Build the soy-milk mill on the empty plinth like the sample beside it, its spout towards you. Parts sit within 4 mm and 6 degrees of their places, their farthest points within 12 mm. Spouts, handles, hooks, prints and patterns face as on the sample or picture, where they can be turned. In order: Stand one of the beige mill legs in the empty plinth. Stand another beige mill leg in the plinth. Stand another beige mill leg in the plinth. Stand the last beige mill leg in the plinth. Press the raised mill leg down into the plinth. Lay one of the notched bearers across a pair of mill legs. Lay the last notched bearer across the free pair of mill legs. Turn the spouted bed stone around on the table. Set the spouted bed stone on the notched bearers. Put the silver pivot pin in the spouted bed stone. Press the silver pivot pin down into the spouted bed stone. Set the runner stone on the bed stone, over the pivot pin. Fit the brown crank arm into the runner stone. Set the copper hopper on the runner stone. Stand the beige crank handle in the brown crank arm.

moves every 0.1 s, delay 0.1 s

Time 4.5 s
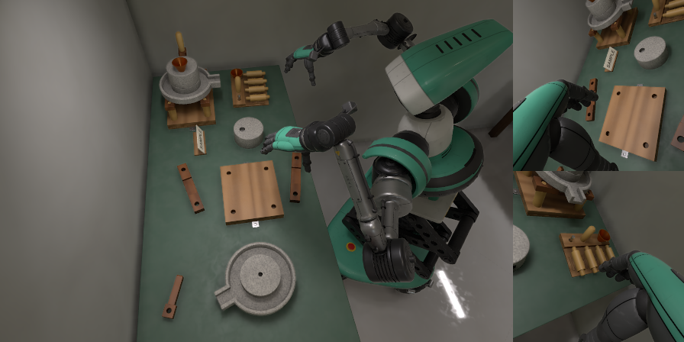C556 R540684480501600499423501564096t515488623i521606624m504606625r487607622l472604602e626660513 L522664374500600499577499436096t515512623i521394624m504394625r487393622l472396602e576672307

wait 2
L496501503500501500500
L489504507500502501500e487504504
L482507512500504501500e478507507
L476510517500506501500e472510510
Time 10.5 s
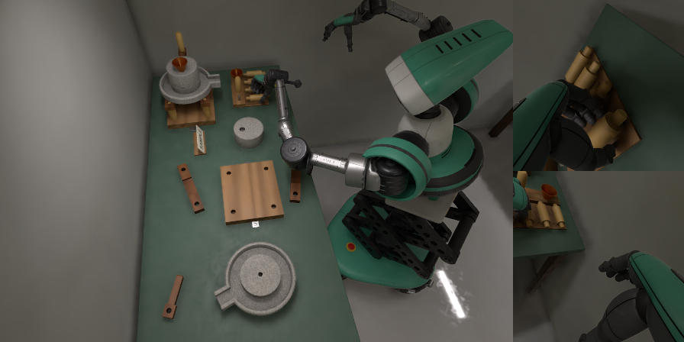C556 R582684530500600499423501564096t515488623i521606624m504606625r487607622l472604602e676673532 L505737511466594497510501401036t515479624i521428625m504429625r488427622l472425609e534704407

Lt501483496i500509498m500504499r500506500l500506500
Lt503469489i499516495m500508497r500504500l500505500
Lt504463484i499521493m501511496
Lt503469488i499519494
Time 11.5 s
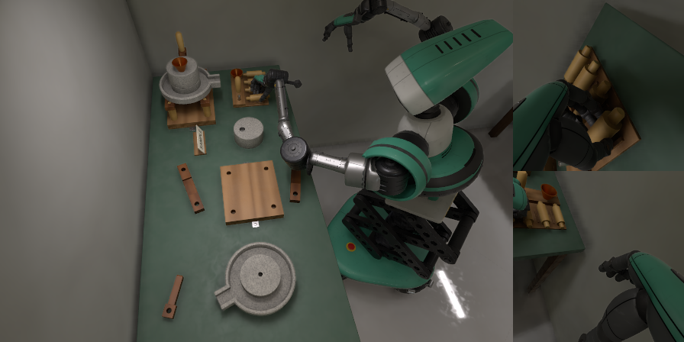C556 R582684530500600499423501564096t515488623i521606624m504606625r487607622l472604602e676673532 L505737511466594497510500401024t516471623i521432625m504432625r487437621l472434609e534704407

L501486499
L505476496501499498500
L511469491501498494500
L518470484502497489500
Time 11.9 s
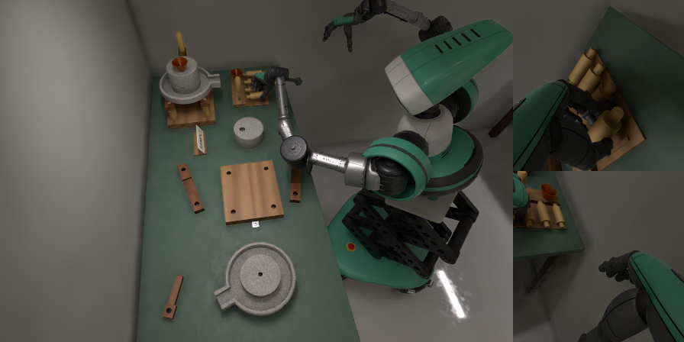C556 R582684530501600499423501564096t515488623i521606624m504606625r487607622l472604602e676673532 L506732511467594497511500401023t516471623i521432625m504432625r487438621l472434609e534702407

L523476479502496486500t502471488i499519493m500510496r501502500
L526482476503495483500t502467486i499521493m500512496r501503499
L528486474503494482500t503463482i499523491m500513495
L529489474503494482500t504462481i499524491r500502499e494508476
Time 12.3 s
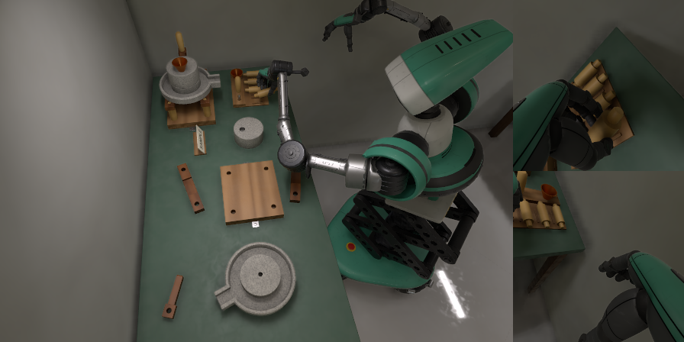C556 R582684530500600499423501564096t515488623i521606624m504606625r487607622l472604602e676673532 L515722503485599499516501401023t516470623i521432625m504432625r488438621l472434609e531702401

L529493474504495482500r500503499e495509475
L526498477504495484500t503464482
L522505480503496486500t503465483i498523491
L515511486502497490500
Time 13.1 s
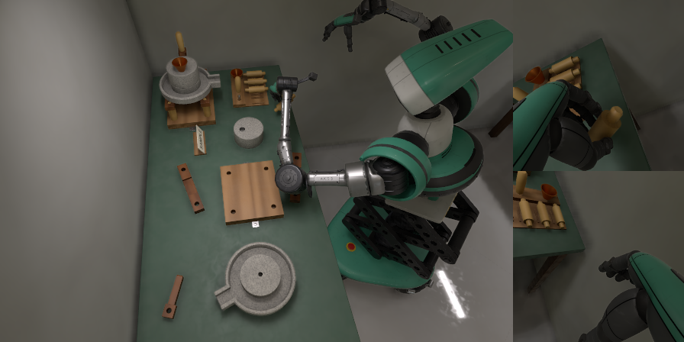C556 R582684530501600499423501564096t515488623i521606624m504606625r487607622l472604602e676673532 L532723489518598507528502404023t516470623i521432625m504433625r487438621l472434609e529710386

hold
L500498500
R501495499e499498500 L501494500t501476491r500502500e502497501
R502487499e499494499 L501487500e506493502
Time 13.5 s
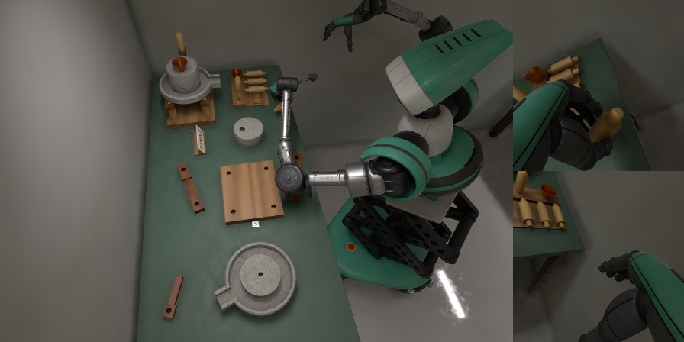C556 R582684530501600499423501564096t515488623i521606624m504606625r487607622l472604602e676673532 L532723489518598507527502404023t515471623i522432625m504432625r488437621l472434609e529710386

R502479498501500501500e500487497 L501479499501500501500t501474491i499517495m500509497e509486501
R502475498e500481495 L502475499t502474490r499500500e511480501
R502472498e499478495 L501471499e511476502
R501471499e499477494 L500472500e511475502
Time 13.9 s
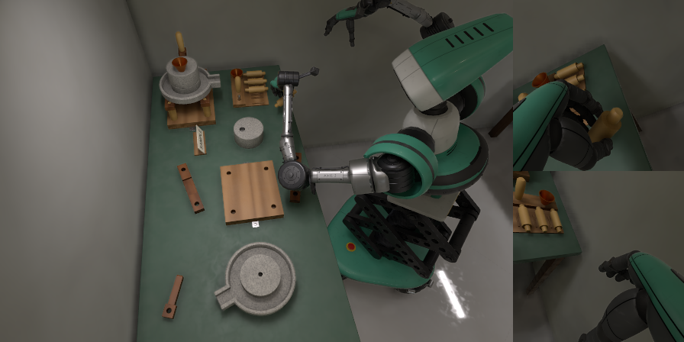C556 R582677530500600500423500564096t515488623i521606624m504606625r487607622l472604602e675668531 L532715489517598508527503404023t515471624i522432625m504433625r488438622l472434609e532705386

R500476500e500477494 L500476500e510476501
R500478501e502477494 L501479500e510477500
R500479500e502477495 L501479500e509477500
R500480500e502478495 L500479500e509477500
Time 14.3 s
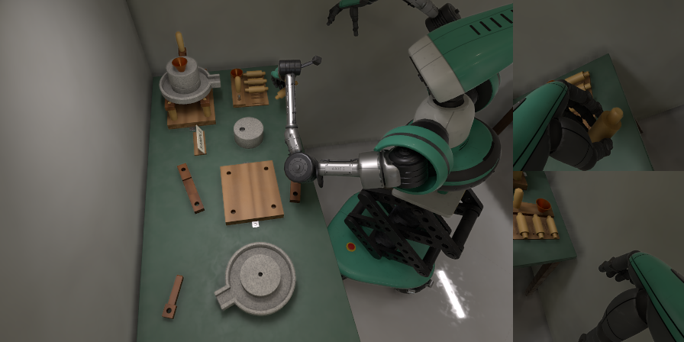C556 R583666530500600500423500564096t515488623i521606624m504606625r487607622l472604602e675658528 L532705489517598507527503404023t515471623i522432625m504432625r487437622l472434609e537695387

R500480500e502479495 L500480499e509477499
R500480500e502478495 L500479500e509477500
R500480500e502478495 L500480500e509478500
R500480500e501478495 L500480500e509478501
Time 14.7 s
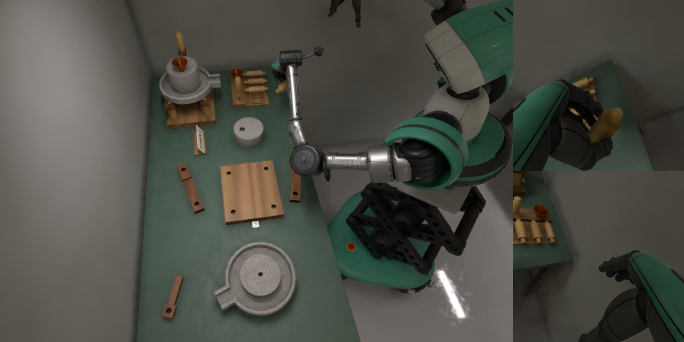C556 R583657530500600500423500564096t515488623i521606624m504606625r487607622l472604602e676649526 L532696489517598507527503404023t515471623i522432625m504432625r487437622l472434609e540685387

R499479500e501478495 L500479500t502475491e509477501
R499479500e501477495 L500480500e509477501
R500480501e501478495 L500481500e509478501
R500481501e501479495 L500481500e509478502
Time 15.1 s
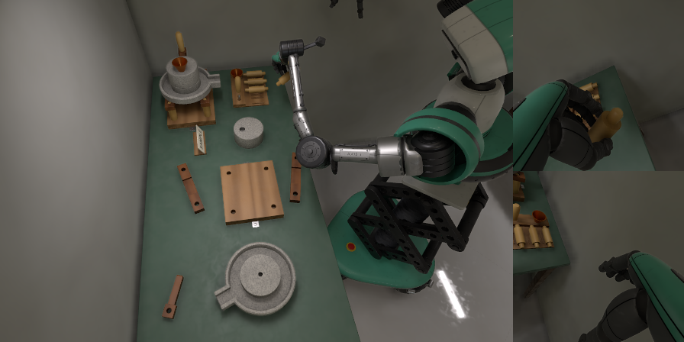C556 R582649530500600500423500564096t515488623i521606624m504606625r487607622l472604602e676640524 L532688489517598507527503404023t515471623i522432625m504432625r487437622l472434609e544676388

R499484501e501480496 L500484500e510480502
R499490500499500499500e501484497 L500490500500500499500e509485502
R499497500e500493498 L500497500e506495503
hold
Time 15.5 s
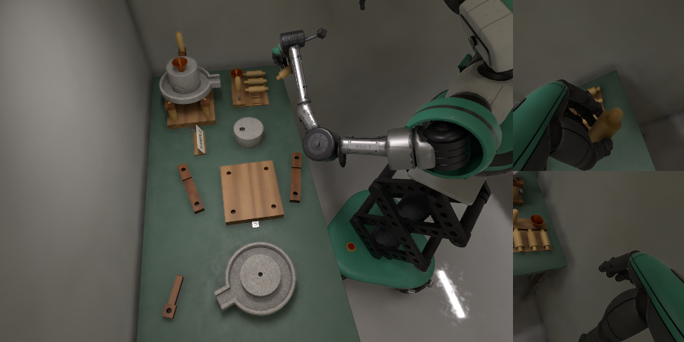C556 R582642530500600499423501564096t515488623i521606624m504606625r487607622l472604602e677632522 L532681489517598507527502404023t515471623i522432625m504432625r487437622l472434609e548668388

hold
hold
hold
hold
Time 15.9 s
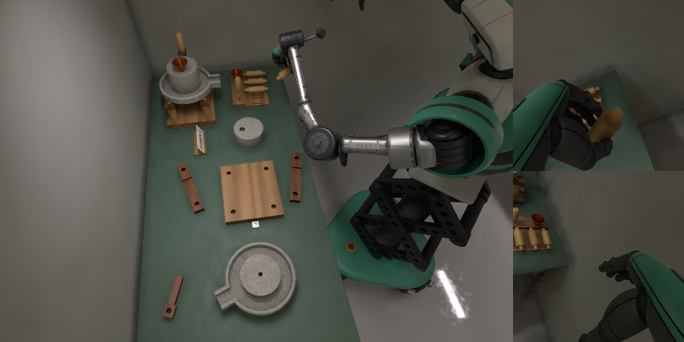C556 R582643531501600499423502564096t515488623i521606624m504606625r487607622l472604602e677632522 L532682490518598507527502404023t515471623i522432625m504432625r487437622l472434609e549668389

B501501505
L500499500 B504502514
B508503525
B512504536
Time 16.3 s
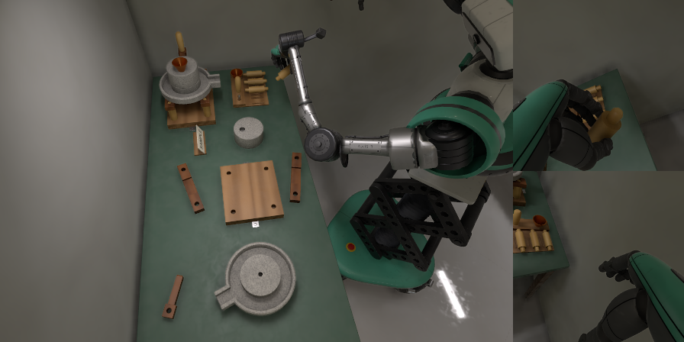C556 R580642529501600499422501563096t515488623i521606624m504606625r487607622l472604602e674632523 L530681488517598507529502404023t515471623i522432625m504432625r487437622l472434609e548668387

B514506547
B517508556
B519509564
B521510571
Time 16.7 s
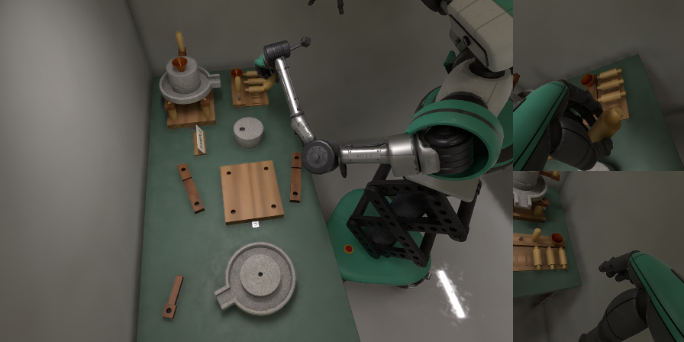C556 R558643521501600499415501553096t515488623i521606624m504606625r487607622l472604602e653632526 L514682473517598510541502409023t515471623i522432625m504432625r487437622l472434609e545668375

B523510577
B524511580
B525512583
B525512584
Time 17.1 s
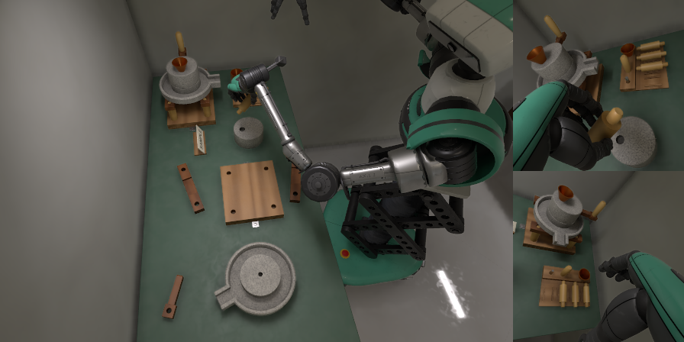C556 R525643500501600499406501533096t515488623i521606624m504606625r487607622l472604602e616632525 L492681444514598513559502420023t515471623i522432625m504432625r487437622l472434609e543668355

B525512584
B524511581
B523511577
B521510572
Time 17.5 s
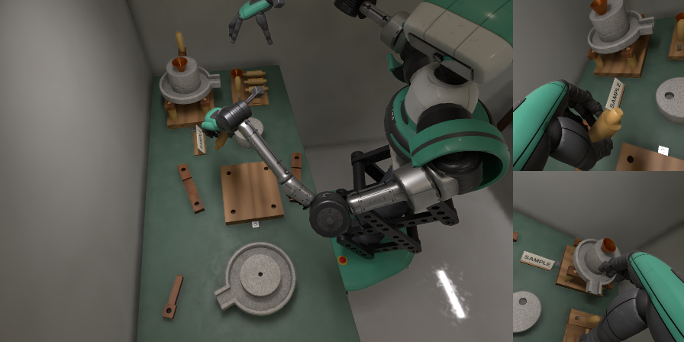C556 R493643468502600500401502510096t515488623i521606624m504606625r487607622l472604602e577632515 L475682406511598516577502436023t515471623i522432625m504432625r487437622l472434609e546668332

B520509565
B517508557
B515506548
B511505538
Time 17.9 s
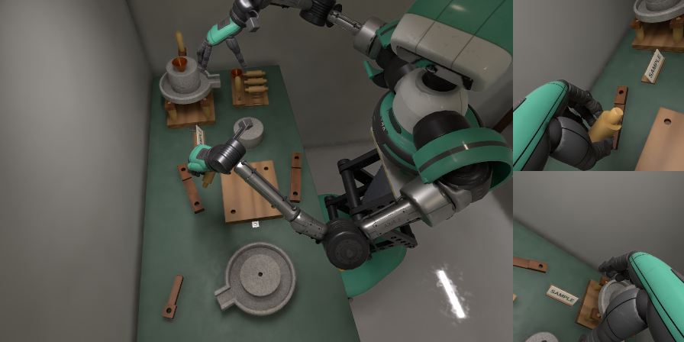C556 R475643438502600500400502491096t515488623i521606624m504606625r487607622l472604602e548632500 L468682374508598518587502451023t515471623i522432625m504432625r487437622l472434609e552668315

B508503528
L501498501499501500500 B505502516
hold
Lt502476491r501501499
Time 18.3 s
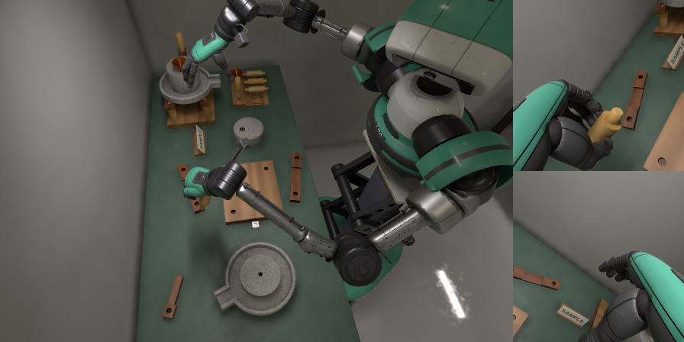C556 R468643424502600500402502482096t515488623i521606624m504606625r487607622l472604602e536632491 L468682359506598518591502459023t515471623i522432625m504432625r487437622l472434609e556668307

hold
hold
Li498517494r500502499
hold
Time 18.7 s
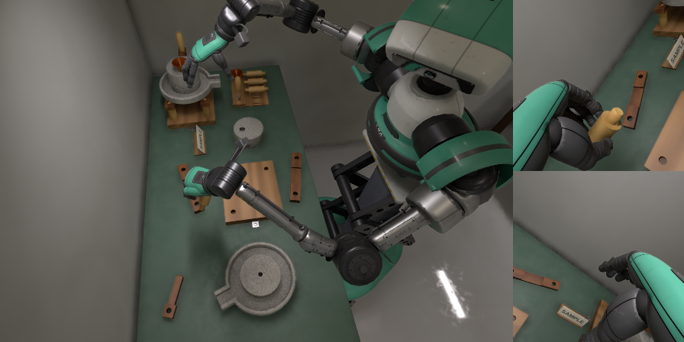C556 R469642424501600500402501482096t515488623i521606624m504606625r487607622l472604602e536632492 L468681360506598518591502458023t515471623i522432625m504433625r488437621l472434609e555668307

L500500500
Lt502474491r500501500
hold
hold
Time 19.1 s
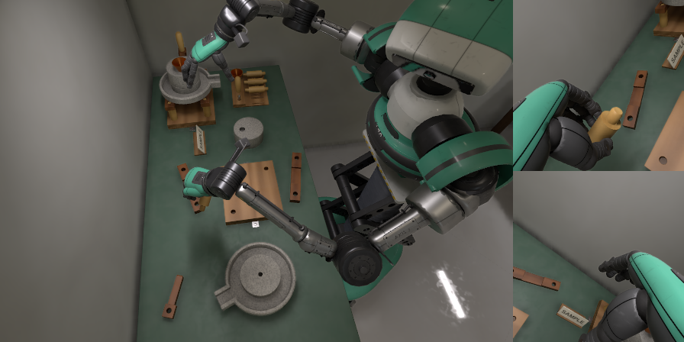C556 R468643424501600500402501482096t515488623i521606624m504606625r487607622l472604602e536632492 L467681359506598518591502458023t516471623i520432625m504433625r488438621l472434609e555668307

L501502500502499499500
L502505501505499498500
L504509502508498497500
L506513502512496496500
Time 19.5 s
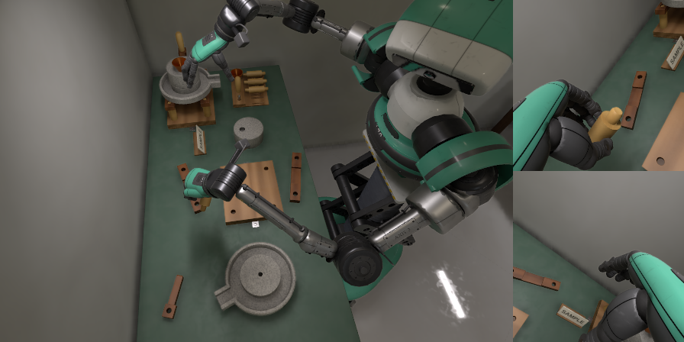C556 R468642424501600500402501482096t515488623i521606624m504606625r487607622l472604602e536632492 L468683360508597522591502459023t516471624i520432625m504433625r488438621l472434609e557670307

L508517502515495495500t501475491
L509519503516495495500
L509519504516495495500
L508520504517495495500
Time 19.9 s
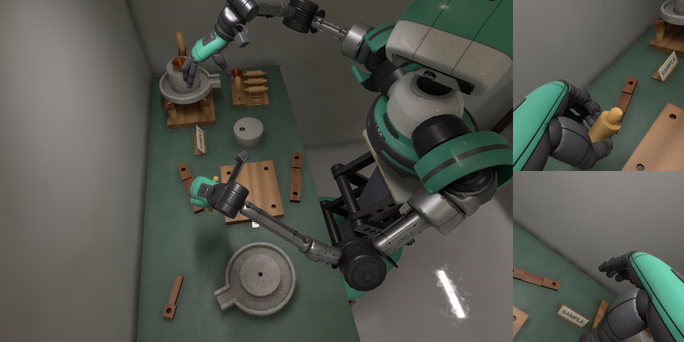C556 R468642424501600500402501482096t515488623i521606624m504606625r487607622l472604602e536632492 L471690362512590542594503466023t515471624i520432625m504433625r488438621l472434609e563678306

L508520504517495495500
L508520504516495496500
L508519503515495496500
L508519503515496497500
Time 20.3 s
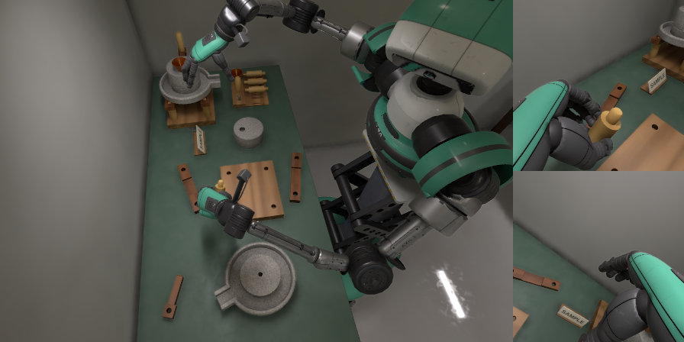C556 R468642424501600500402501482096t515488623i521606624m504606625r487607622l472604602e536632492 L474696364514579560596504473023t515471624i520432625m504433625r488438621l472434609e568685307

L508520504515496497500
L508521504515496497500
L508521504514496497500
L508521503513496498500
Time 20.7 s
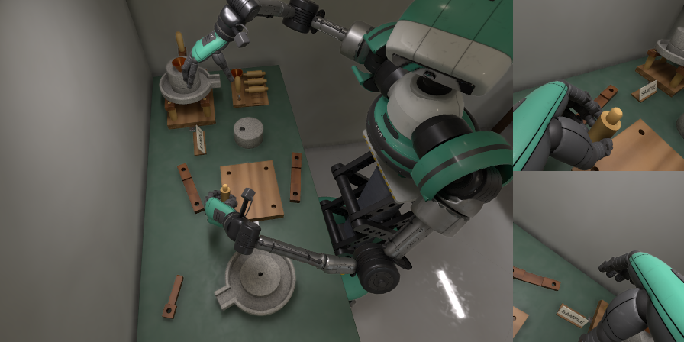C556 R468642424501600500402501482096t515488623i521606624m504606625r487607622l472604602e536632492 L478704366513563576598504480023t515471624i520432625m504433625r488438621l472434609e576693309

L507521503513496498500
L506522504512496499500
L505520503509497499500
L503517502506498499500
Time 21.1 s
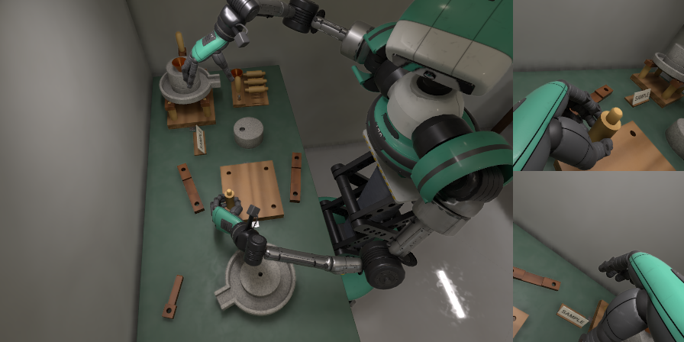C556 R468642424501600500402501482096t515488623i521606624m504606625r487607622l472604602e536632492 L480712368510548587599505486023t515471624i520432625m504433625r488438621l472434609e582699313

L501509501
hold
hold
L501502499499500500500
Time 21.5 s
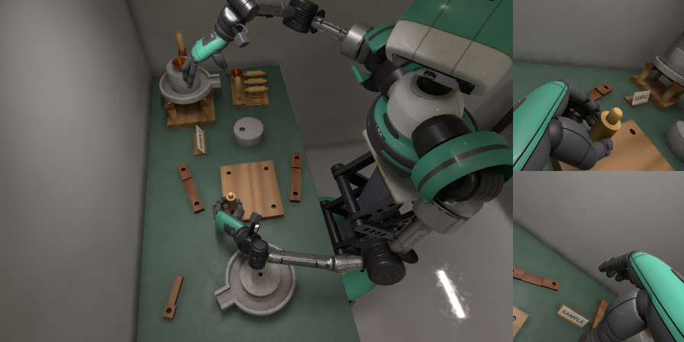C556 R468642424501600500402501482096t515488623i521606624m504606625r487607622l472604602e536632492 L481717368508543590599505488023t515471624i520432625m504433625r488438621l472434609e584701316

L501505498
L501508498499500500500i501516495r500500501
L501509499
L501508500
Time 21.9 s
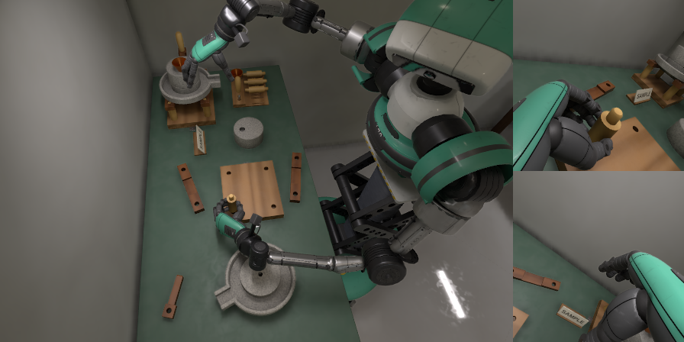C556 R468642424501600500402501482096t515488623i521606624m504606625r487607622l472604602e536632492 L481719368508544589599504488023t515471624i521432625m504433625r488438622l472434609e584701316

L500507500t501476491m501509496r500498500
L500504500
L500504500499500499500t501472489i499518494m500510496r500499500
Lt502467485i498521492m500511496r500506498
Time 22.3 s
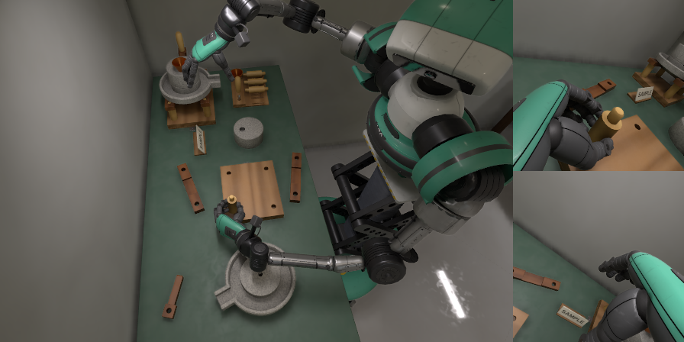C556 R469642424501600500402501482096t515488623i521606624m504606625r487607622l472604602e536632492 L481721368508544589599505488023t516471624i522433625m504433625r488436622l472434609e584701316

Lt503462481i498524491m500512495
Lt501470488i499518494m501509497r500504499
Lt500490497i501507498m500503499r501500500
Lt500501500i501500500m500499500r500497501l500499500
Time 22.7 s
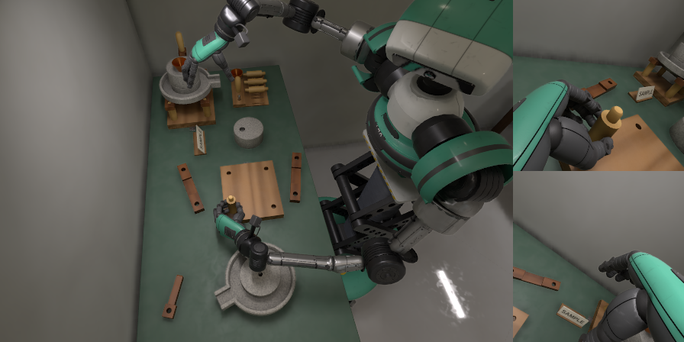C556 R469643424501600500402501482096t515488623i521606624m504606625r487607622l472604602e536632492 L481721368509544589599504489023t517470624i521432625m504433625r487438621l472434609e584701316

Lt499502500i500499500m500499500r500496500l500498500
Lt499502500i500499500m500498500r500496500l500497500
Lt499502500i500498500m500498500r500496500l500497500
Lt500504500i500496500m500496500r500496500l500496500
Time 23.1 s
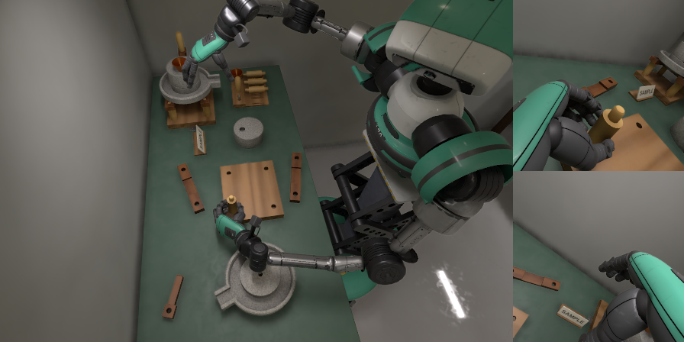C556 R468642424501600500402501482096t515488623i521606624m504606625r487607622l472604602e536632492 L481722368509545589599504488028t516473624i522430625m504431625r488434621l472432609e584701316

Li500497500m500498500
Lt499504500i500499500r500495500l500494500
Li500501500
Li499501500l500497500
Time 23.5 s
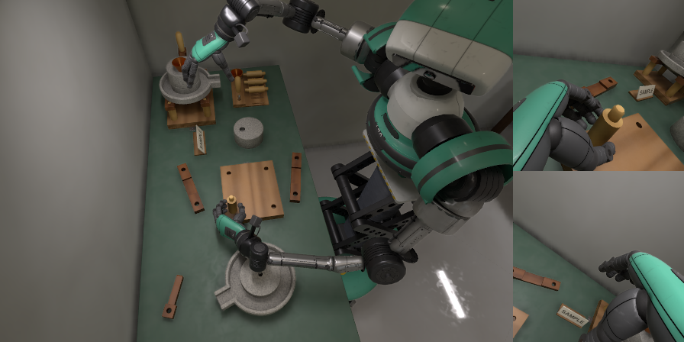C556 R468642424501600500402501482096t515488623i521606624m504606625r487607622l472604602e536632492 L481722368509545589599504488035t516477624i522427625m504428625r488429622l472427610e584701316

Lt499501501
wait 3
R501501499499500499500
R502502497498500498500
R504503495496499497500
